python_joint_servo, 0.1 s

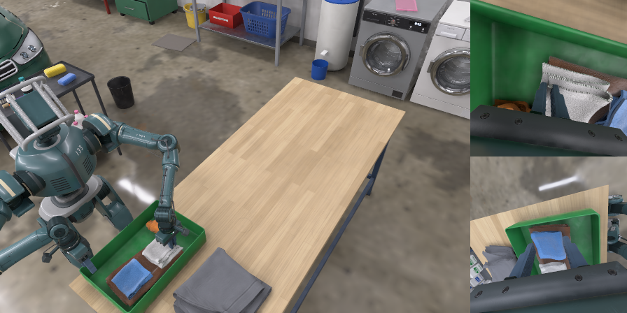R joints 83 55 -79 128 -104 92 -19, 408 -196 202, 26 0 -96, -96 0 -26, 51. L joints 88 22 -110 80 92 -68 59, 511 102 52, 0 -2 -100, 3 -100 2, 10. Torso joints 412. Base. Camera 1258 -352 1350, -45 56 -69, 80 60 -4
right.servo_j([1.449, 0.966, -1.374, 2.227, -1.822, 1.606, -0.339])
right.gripper.move(0.051)
left.servo_j([1.530, 0.391, -1.924, 1.391, 1.609, -1.188, 1.023])
left.gripper.move(0.010)
torso.move(0.412)
base.move(0.000, 0.000, 0.000)

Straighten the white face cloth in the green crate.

left.servo_j([1.537, 0.392, -1.920, 1.385, 1.617, -1.202, 1.014])
left.gripper.move(0.005)
